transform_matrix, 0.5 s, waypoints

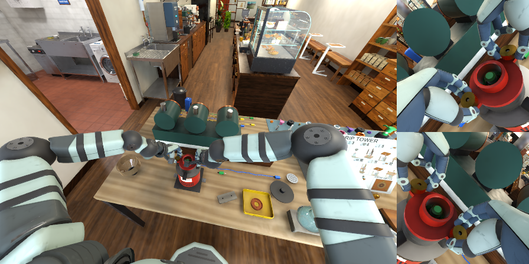R 490 81 994, -4 20 -98, 98 20 0, 22, tips 13 22 105, 20 55 105, 5 57 105, -8 34 56. L 492 186 995, -5 -20 -98, -98 22 1, 22, tips 12 -22 105, 20 -56 105, 5 -56 106, -8 -34 56. Base. Head 10 45. Camera 135 16 1563, 69 12 -71, 17 -98 0
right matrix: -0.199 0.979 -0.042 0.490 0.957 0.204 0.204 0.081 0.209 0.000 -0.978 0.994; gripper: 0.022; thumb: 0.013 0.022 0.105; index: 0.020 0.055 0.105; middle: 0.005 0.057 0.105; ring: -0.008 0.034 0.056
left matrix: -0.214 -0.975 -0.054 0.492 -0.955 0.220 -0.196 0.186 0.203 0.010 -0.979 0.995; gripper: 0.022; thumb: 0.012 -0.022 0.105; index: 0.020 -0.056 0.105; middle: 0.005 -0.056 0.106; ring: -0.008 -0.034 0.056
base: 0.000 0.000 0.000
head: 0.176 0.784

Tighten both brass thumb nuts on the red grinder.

right matrix: -0.034 0.999 -0.006 0.491 0.978 0.035 0.207 0.081 0.207 0.001 -0.978 0.995; gripper: 0.003; thumb: 0.014 0.041 0.098; index: 0.019 0.047 0.102; middle: 0.004 0.047 0.101; ring: -0.008 0.034 0.053
left matrix: -0.370 -0.925 -0.088 0.491 -0.905 0.380 -0.189 0.186 0.208 0.010 -0.978 0.994; gripper: 0.004; thumb: 0.014 -0.045 0.097; index: 0.018 -0.046 0.102; middle: 0.004 -0.046 0.101; ring: -0.008 -0.034 0.053
